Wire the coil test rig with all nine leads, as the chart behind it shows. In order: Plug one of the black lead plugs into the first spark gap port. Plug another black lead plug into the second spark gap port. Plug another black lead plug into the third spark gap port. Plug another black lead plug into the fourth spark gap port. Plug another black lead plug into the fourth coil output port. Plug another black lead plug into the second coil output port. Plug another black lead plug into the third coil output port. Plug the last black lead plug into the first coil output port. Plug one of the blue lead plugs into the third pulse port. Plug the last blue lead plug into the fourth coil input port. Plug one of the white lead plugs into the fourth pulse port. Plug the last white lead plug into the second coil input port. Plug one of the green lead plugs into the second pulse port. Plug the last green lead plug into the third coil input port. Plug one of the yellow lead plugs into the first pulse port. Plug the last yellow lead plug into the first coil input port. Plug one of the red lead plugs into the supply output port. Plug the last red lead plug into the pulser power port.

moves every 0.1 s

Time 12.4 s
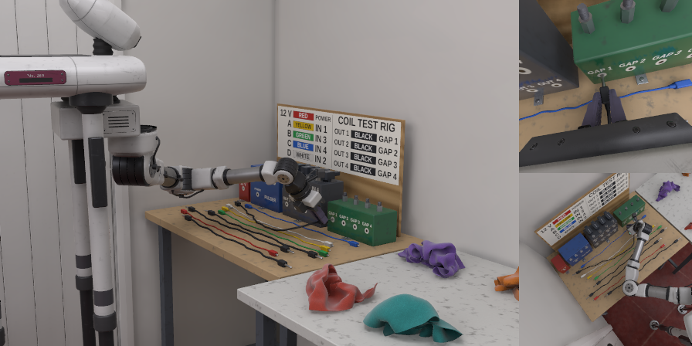C511 R550638784553576537557500418015e436608791

hold
hold
hold
R505500504
R510500507
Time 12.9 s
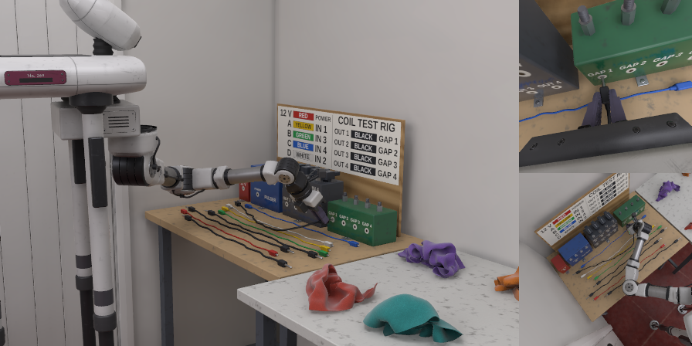C511 R551638784553576537557500418015e436608791

R513500509
R512501508500500500500
R512501509
R510501508
R507501505
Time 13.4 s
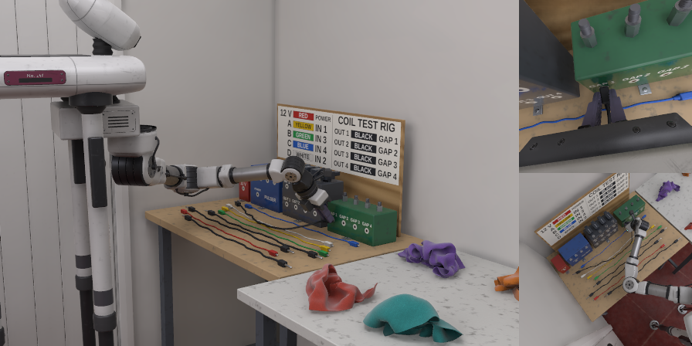C511 R555637787552577536557500418015e439607790

hold
R503501502
R500501500
R499501500
hold
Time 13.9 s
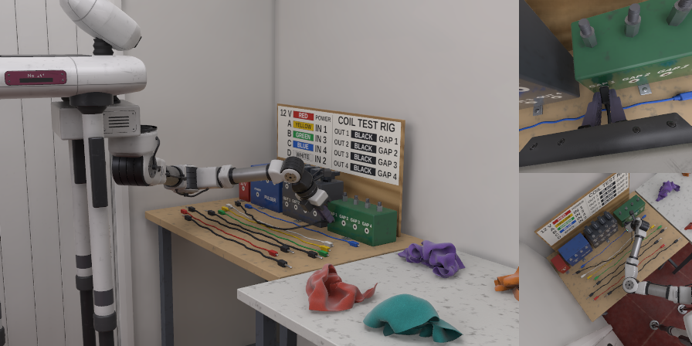C511 R555637787553577537557500418015e439607790

hold
R499500500500500500511
hold
hold
hold
R500500500
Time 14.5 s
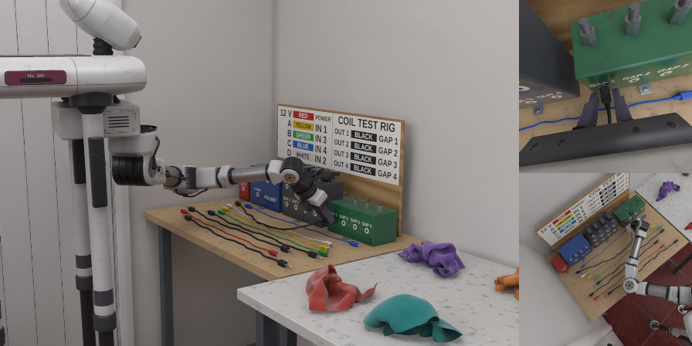C511 R555638787553576537557500418026e439607790

hold
R498494497
R493484493
R491479488500504500500
R492482484500510500500
